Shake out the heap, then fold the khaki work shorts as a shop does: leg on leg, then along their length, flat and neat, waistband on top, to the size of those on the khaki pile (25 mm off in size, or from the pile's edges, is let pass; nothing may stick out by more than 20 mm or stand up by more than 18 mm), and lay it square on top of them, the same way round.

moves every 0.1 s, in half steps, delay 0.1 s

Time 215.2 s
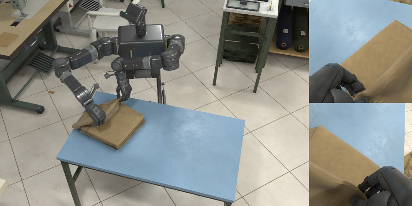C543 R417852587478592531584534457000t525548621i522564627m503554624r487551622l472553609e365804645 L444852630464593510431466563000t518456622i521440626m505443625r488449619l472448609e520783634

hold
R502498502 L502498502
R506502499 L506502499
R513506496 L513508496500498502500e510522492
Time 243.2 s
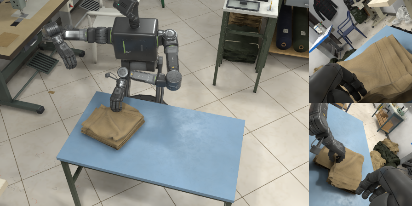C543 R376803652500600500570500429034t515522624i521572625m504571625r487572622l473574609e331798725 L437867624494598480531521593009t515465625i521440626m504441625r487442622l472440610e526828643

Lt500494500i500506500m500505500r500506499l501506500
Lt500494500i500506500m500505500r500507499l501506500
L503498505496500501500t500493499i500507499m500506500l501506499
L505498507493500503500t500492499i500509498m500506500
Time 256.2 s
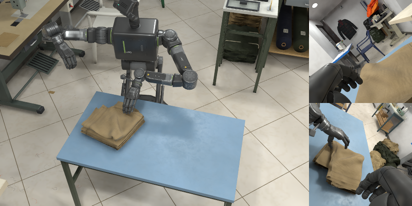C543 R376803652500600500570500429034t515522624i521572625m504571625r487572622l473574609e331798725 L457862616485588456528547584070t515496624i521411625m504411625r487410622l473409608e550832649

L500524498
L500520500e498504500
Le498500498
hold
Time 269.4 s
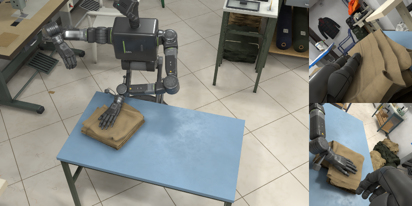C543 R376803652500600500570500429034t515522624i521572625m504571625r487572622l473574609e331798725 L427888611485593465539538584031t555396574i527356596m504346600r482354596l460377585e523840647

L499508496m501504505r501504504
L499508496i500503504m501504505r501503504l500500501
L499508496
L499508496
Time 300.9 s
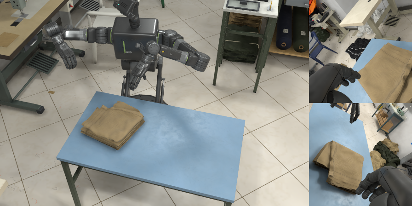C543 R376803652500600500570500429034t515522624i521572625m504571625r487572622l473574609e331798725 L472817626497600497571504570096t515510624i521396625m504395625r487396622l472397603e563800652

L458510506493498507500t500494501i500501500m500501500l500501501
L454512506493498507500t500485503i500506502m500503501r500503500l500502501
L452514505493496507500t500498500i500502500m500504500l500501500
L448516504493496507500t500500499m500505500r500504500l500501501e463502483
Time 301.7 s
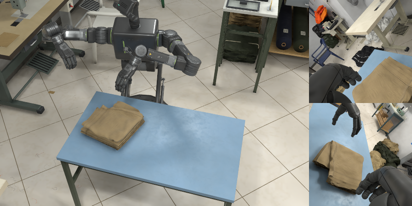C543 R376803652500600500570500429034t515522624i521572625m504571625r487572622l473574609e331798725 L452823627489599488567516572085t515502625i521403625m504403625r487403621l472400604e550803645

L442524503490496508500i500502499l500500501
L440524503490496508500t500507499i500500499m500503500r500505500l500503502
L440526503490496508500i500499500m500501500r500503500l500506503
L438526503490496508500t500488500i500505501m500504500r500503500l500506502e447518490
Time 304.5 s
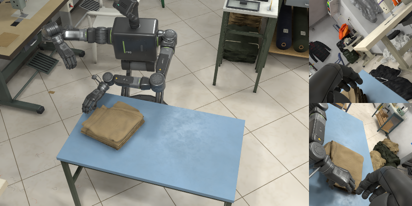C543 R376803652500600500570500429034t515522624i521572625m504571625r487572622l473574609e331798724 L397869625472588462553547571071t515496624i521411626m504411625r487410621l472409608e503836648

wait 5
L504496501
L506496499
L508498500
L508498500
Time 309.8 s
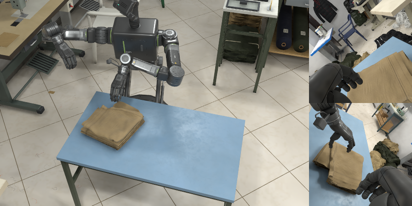C543 R376803652500600500570500429034t515522624i521572625m504571625r487572622l473574609e331798725 L441843626493598482532519593069t515495625i521411626m504411625r487410621l472409608e528818641

L516498499
hold
hold
hold
L502500502500498500500t500502500i500499500r500502500l500502501
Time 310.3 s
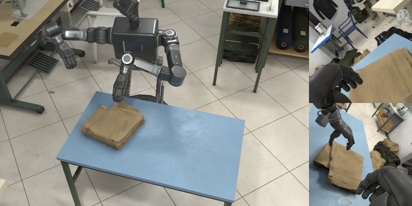C543 R376803652500600500570500429034t515522624i521572625m504571625r487572622l473574609e331798725 L444843625494598483531518593069t515495625i521411626m504411625r487410621l472409608e531818641

L502506502t500493500i500503500m500503500r500505500l500504501e496496499
L500510502502500498500t500501500i500501500m500502500r500502500
L498512502t500496499i500503500m500505500r500505500l500505500
L498512502i500504500m500505500r500504500
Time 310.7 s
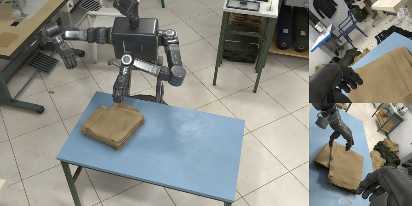C543 R376803652500600500570500429034t515522624i521572625m504571625r487572622l473574609e331798725 L443845625495599484531516594066t515493625i521412626m504413625r487413621l472413609e530818641

L498514502502500500500t500496500i500506500m500505500r500505500l500505500
L498516502t500496500i500504500m500505500r500505500l500504500
L497518504504500499500t500493500i500505500m500505500r500505500l500506500
L497520504t500491500i500504500m500505500r500505500l500506500
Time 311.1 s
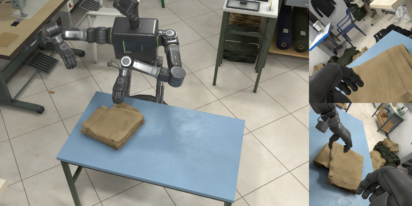C543 R376803652500600500570500429034t515522624i521572625m504571625r487572622l473574609e331798725 L443848626495599486531515594056t515489625i521418626m504419625r488419621l472418609e530820642

L497520504504500499500t500494500i500507500m500505500r500505500l500506500
L498520502t500496500m500505500r500505500l500506500
L500520502502500498500t500495500i500507500m500507500r500507500l501506500
L500520502502500498500t500490500i500506500r500505500l501506500
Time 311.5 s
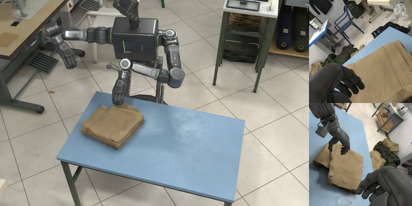C543 R376803652500600500570500429034t515522624i521572625m504571625r487572622l473574609e331798725 L442853626496599488531512594042t515482625i521424626m504425625r488425622l472426609e529822642

L500522502504500499500t500489500i500508500m500507500r500507500l500505500
L498522502t500490500i500506500m500505500l500505500
L500522502504500501500t500495500i500508500m500507500r500507500l500507500
L500522500504500501500t500496500i500507500m500511500r500507500l500505500
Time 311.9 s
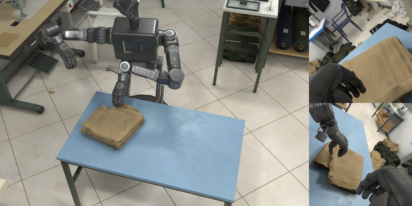C543 R376803652500600500570500429034t515522624i521572625m504571625r487572622l473574609e331798725 L441857626497600491531510594023t515470625i521433626m504433625r488433622l472433609e528825642

L502522500504500499500t499496500i500507500m500505500r500505500l500505500
L502522500t499495500i500507500m500506500r500505500l500505500
L502520502t500495500m500503500r500505500e500504500
L502518502t501491497i500506498m500504499
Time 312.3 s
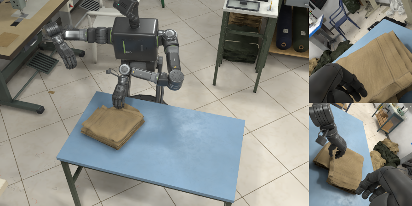C543 R376803652500600500570500429034t515522624i521572625m504571625r487572622l473574609e331798725 L441862626498600493531507595010t515466625i521441626m504441626r488440622l472440609e528827643

L502518500t502482493i500510496m500507497
L502516500t499500500i500500499m500501500
L502516500t499505502i500497501
L502514502
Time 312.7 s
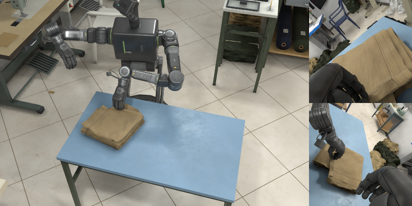C543 R376803652500600500570500429034t515522624i521572625m504571625r487572622l473574609e331798724 L441866626498600493531508595000t515458623i521445624m504446624r488443622l472441609e529829643

L502514502i500499501
L502512502
L502508500
L502504500
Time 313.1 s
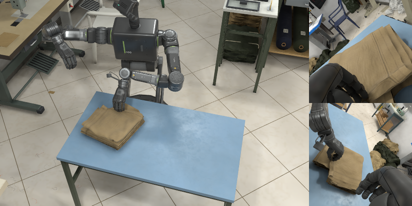C543 R376803652500600500570500429034t515522624i521572625m504571625r487572622l473574609e331798724 L441869626498600493531508595004t515462624i521444626m504444625r488443622l472441609e529831644

hold
L503500505
L503498507
L502498509t501500500
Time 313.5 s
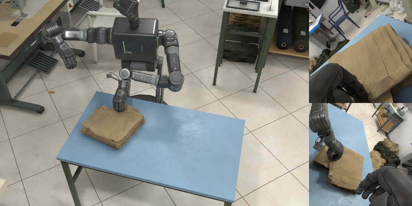C543 R376803652500600500570500429034t515522624i521572625m504571625r487572622l473574609e331798724 L441870626498600493531507595004t515463624i521444626m504444625r488443622l472441609e529831644

L503498507
L505498507
L505498507
hold
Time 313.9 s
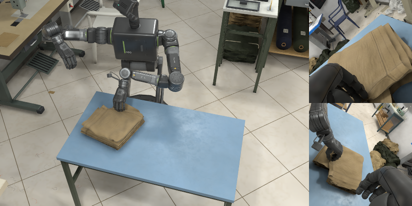C543 R376803652500600500570500429034t515522624i521572625m504571625r487572622l473574609e331798724 L442870627498600493531508595004t515463624i521444626m504444625r488443622l472441609e529831644

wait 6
L502500502
L502502502
L502504502
L502504502
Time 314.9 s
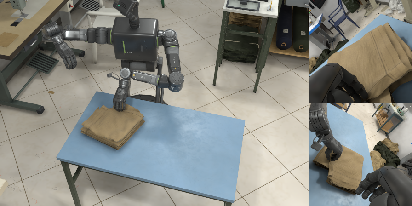C543 R376803652500600500570500429034t515522624i521572625m504571625r487572622l473574609e331798724 L442870628498600493531507595004t515463624i521444626m504444625r488443622l472441609e529832644

hold
Li500501499
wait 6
Lm500499499
Li500500501
hold
hold
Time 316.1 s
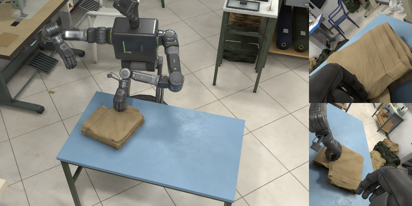C543 R376803652500600500570500429034t515522624i521572625m504571625r487572622l473574609e331798724 L442871628498600493531508595004t515463624i521444625m504443625r488443622l472441609e529832644

Lm500500501
L502496500
L502486500
L502476500
L502466502
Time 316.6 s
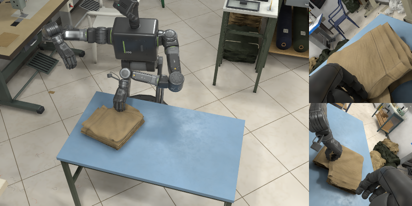C543 R376803652500600500570500429034t515522624i521572625m504571625r487572622l473574609e331798724 L442870628498600493531507595004t515463624i521444626m504443625r488443622l472441609e529832644

L502462502
L502458502e495472493
L502454500500502500500t500503500i500497500m500498500r500497500l500497500
L506452501500506500500
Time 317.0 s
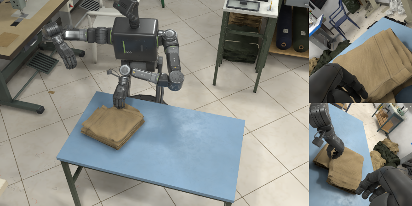C543 R376803652500600500570500429034t515522624i521572625m504571625r487572622l473574609e331798724 L442863628498600493531507595004t515463624i521444626m504443625r488443622l472441609e529828643

L512452502502510498500
L518448501502512498500t500504500i500496500m500497500r500497500l500497500
L524446501502512500500t500502500i500498500l500498500
L531444500502512500500t500505500i500495500m500495500r500495500l500495500
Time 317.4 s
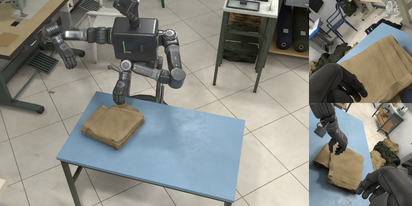C543 R376803652500600500570500429034t515522624i521572625m504571625r487572622l473574609e331798724 L443854628498600494537506593010t515466624i521441626m504441625r488440622l472438609e531823642

L535444500502514500500t500502500i500498500m500498500r500498500l500498500
L538446501502514498500t500506500i500494500m500494500r500494500l500494500
L543446500502514498500t500502500i500498500m500498500r500498500l500498500e542468506
L543446500502514498500t500506500i500494500m500494500r500494500l500494500e544468506
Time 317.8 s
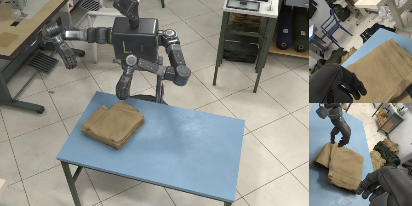C543 R376803652500600500570500429034t515522624i521572625m504571625r487572622l473574609e331798725 L449843628498600496545505589019t515470624i521436626m504436625r488436622l472434609e538818642

L541448500502516500500t500502500i500499500m500498500r500499500l500499500
L539452499502516498500t500505500i500496500m500495500r500496500l500496500
L541452498500514498500t500502500i500499500m500499500r500499500l500499500
L541456498500514498500t500504500i500496500m500497500r500496500l500496500
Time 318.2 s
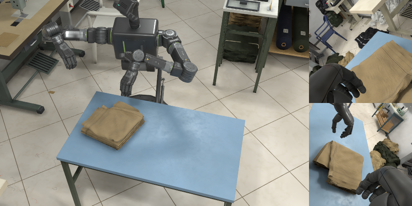C543 R376803652500600500570500429034t515522624i521572625m504571625r487572622l473574609e331798724 L457833627498600497555504584028t515474624i521432626m504432625r487432622l472430609e547812644

L543458500502514500500t500502500i500498500r500498500l500498500
L541460498502514500500t500503500i500497500m500497500r500497500l500497500
L541464498502514498500
L539466497500512498500t500502500i500498500m500498500r500498500l500498500
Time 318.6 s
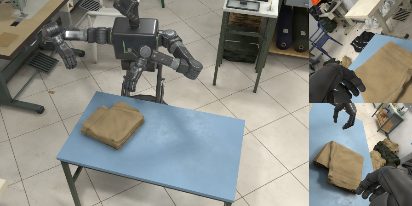C543 R376803652500600500570500429034t515522624i521572625m504571625r487572622l473574609e331798724 L465825627498600498562503578034t515478624i521429626m504429625r487428622l472426609e554809647

L539470499500512498500t500502500i500498500r500498500l501498500
L537472499502510498500m500499500
L535474498502510500500m500499500
L531478498500508500500l500499500
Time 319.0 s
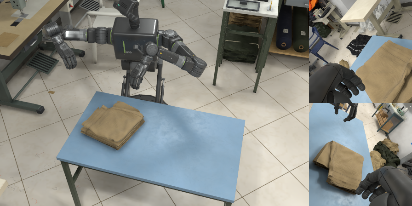C543 R376803652500600500570500429034t515522624i521572625m504571625r487572622l473574609e331798724 L473819626500600499569501573038t515480624i521426626m504427626r487426622l473424609e560808649

L527482499500506500500
L516488499
L508494501500502500500
hold
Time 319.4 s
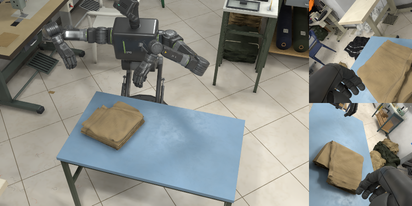C543 R376803652500600500570500429034t515522624i521572625m504571625r487572622l473574609e331798724 L478815625499600499572501569039t515480624i521426626m504426626r487425622l473423609e563807651

hold
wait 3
L502500500
hold
hold
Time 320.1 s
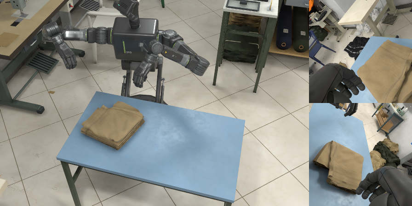C543 R376803652500600500570500429034t515522624i521572625m504571625r487572622l473574609e331798724 L478816625500600499572501569039t515480624i521426626m504426626r487425622l473423609e563807651

hold
R501496504t500497500i500502500m500503500r500503500l500503500 L505496505t500503501i500498500m500498500r500498500l500498500
R501494506 L507494507t500503501
R500492508t500493500i500506500m500506500r500506500l500506500 L509492508t500506500i500494500m500494500r500494500l500494500
R502492509t500498500i500502500m500502500r500502500l500502500 L511492508t500501500i500499500m500499500r500499500l500499500
R502492509t501494500i500506500m500506500r500506500l500506500 L513492508t500505500i500494500m500494500r500494500l500495500
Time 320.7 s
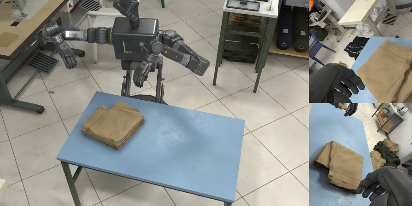C543 R376802653500600500570500429040t514519624i521574626m504575625r487575622l473577609e331798725 L478815626499600499572501569045t515483625i521424626m504423626r487423622l473420609e564807651

R502490509t501498500i500502500m500502500r500502500l500501500 L512492510t500501500i500499500m500499500r500499500l500499500
R500488510t500493500i500507500m500507500r500507500l500505500 L512492510t500506500i500493500m500493500r500493500l500495500
R500488510t500498500i500502500m500501500r500501500l500501500 L512490510t500501500i500499500m500499500r500499500l500499500
R500490510t500494500i500506500m500506500r500506500l500506500 L512490510t501506500i500494500m500494500r500494500l500494500
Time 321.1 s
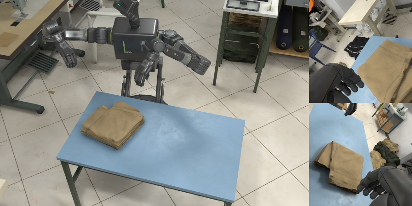C543 R376801654499600500570500429050t515515624i521579626m504580625r487580622l473581609e331798725 L480814628500600499572501569053t514487625i521419626m504419626r487419622l472417609e565806652

R500490510t500498500i500502500m500501500r500502500l500502500 L512490510t501503500i500498500m500498500r500498500l500498500
R500490510t500493500i500507500m500507500r500507500l501504500 L512490510t500508500i500493500m500493500r500493500l500494499
R502490511t500498500i500502500m500502500r500502500l500502500 L512490510t500503500i500497500m500497500r500497500l500498499
R502490509t500493500i500506500m500507500r500506500l500503500 L512492510t500508500i500492500m500492500r500492500l500493498
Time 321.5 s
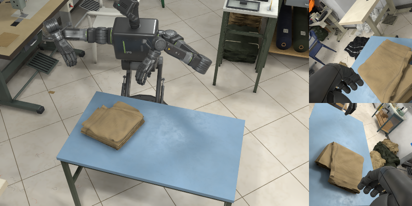C543 R375799656500600500570500429060t515510624i521584626m504584625r487585622l473586609e331798726 L483812629499600499572501569063t515492625i521414626m504414626r487414622l472412609e567806653

R502492509t500497500i500502500m500502500r500502500l500502500 L511492508t500504499i500496499m500496499r500496500l500496499
R500492508t500492500i500507500m500507500r500507500l500507497 L509494508t500509499i500491499m500491499r500491500l500493497
Rt500489500i500511500m500511500r500511500l500509496 L509494508t500512499i500490500m500488500r500490500l500492496
R501494504t500485499i500515499m500516500r501513500l500510496 Lt500513499i500490500m500487501r500487500
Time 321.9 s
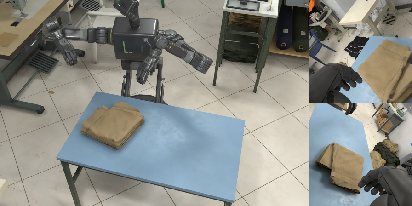C543 R375798657500600500570500429071t515504625i521590626m504590625r487590622l473590609e331798726 L484811631500600499572501569078t515499624i521407625m504407625r487406622l472406607e568805654

Rt500488498i500512498m500513499r501513500 L504496503i500492499m500491500
Rm500507500l499507497 Ll499494497
Rl499507496
Rl499505497
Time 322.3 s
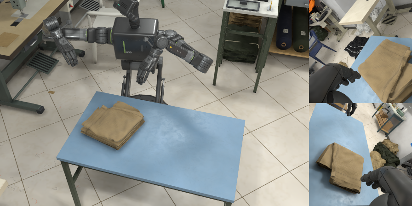C543 R375798658500600500570500429096t515489623i521604625m504606625r488606622l473599605e331798726 L485811631500600499572501569096t515512623i521396625m504394625r487393622l472400604e569805655

hold
hold
hold
hold
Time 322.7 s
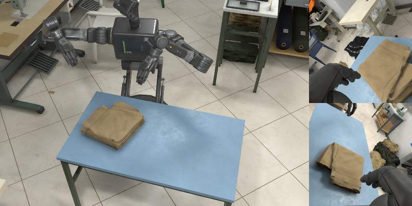C543 R375798658500600500570500429096t515488623i521603625m504606626r488607622l473602604e331798726 L485811631500600499572501569096t515512623i521396625m504393625r487393622l471396602e569805655

hold
hold
hold
hold
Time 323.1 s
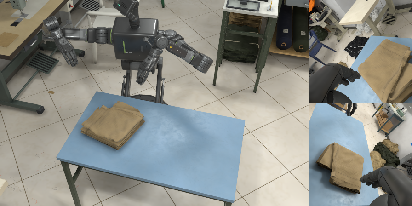C543 R375798658500600500570500429096t515488623i521603625m504606626r488607622l473602604e331798726 L485811631500600499572501569096t515512623i521396625m504393625r487393622l471396602e569805655

hold
hold
hold
hold
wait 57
done
